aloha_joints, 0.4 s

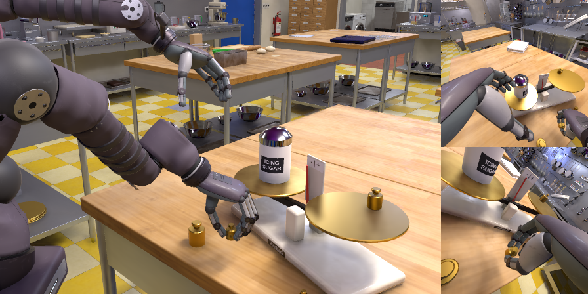R joints -32 45 16 111 -95 48 113, 553 192 85, 10 1 -99, 99 8 10, 16, tips 16 25 139, 21 56 141, 4 55 140, -12 50 136, -27 52 121. L joints 1 -17 -6 111 -12 37 30, 499 373 332, 25 -43 -87, -86 -50 0, 102, tips 15 17 139, 21 -101 140, 4 -100 141, -13 -101 136, -28 -104 121. Torso joints 536. Camera 522 -628 575, 1 94 -34, 100 -1 -1
[0.022, -0.293, -0.104, 1.946, -0.212, 0.654, 0.531, 0.90, 0.015, 0.017, 0.139, 0.021, -0.101, 0.140, 0.004, -0.100, 0.141, -0.013, -0.101, 0.136, -0.028, -0.104, 0.121, -0.560, 0.781, 0.284, 1.932, -1.665, 0.842, 1.966, 0.14, 0.016, 0.025, 0.139, 0.021, 0.056, 0.141, 0.004, 0.055, 0.140, -0.012, 0.050, 0.136, -0.027, 0.052, 0.121, 0.536]

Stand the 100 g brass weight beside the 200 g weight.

[0.022, -0.293, -0.104, 1.945, -0.212, 0.653, 0.531, 0.90, 0.015, 0.017, 0.139, 0.021, -0.101, 0.141, 0.004, -0.100, 0.141, -0.012, -0.102, 0.136, -0.028, -0.104, 0.121, -0.490, 0.756, 0.319, 1.674, -1.439, 0.842, 1.568, 0.00, 0.016, 0.038, 0.137, 0.020, 0.048, 0.139, 0.004, 0.051, 0.139, -0.012, 0.050, 0.136, -0.027, 0.053, 0.121, 0.536]
